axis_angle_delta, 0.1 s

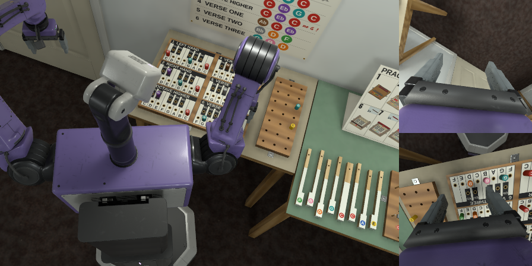R 308 -374 126, -18 8 -98, 40 91 0, 84. L 520 272 254, 0 0 -100, 0 100 0, 94. Base. Camera -269 -92 1290, 40 -11 -91, -8 -99 8

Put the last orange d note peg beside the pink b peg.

right position: 0.5 -5.7 2.7; rotation: 0.28 0.91 -0.29 0.3; gripper: 9.4
left position: 0.0 -0.1 0.0; rotation: 0.85 -0.52 -0.10 0.1
base: 0.0 0.0 0.0
